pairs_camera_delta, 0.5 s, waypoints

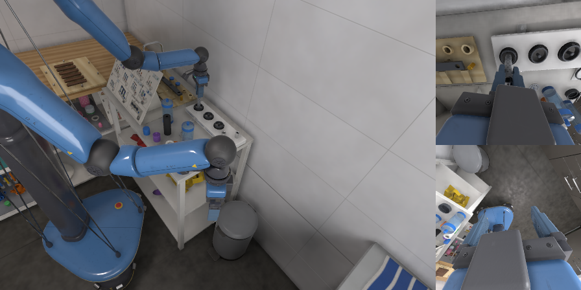R -17 167 756, -11 69 72, 4 73 -69, 94. L -99 -276 1364, -9 68 73, 41 69 -59, 17. Base. Camera 931, 11 -69 -72

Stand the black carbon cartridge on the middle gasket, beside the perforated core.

R: position x=+0 y=+0 z=+0 | L: rotation rx=+0.0 ry=+0.1 rz=-0.2 grip=+15 | base forward=+0 left=+0 turn_left=+0.0
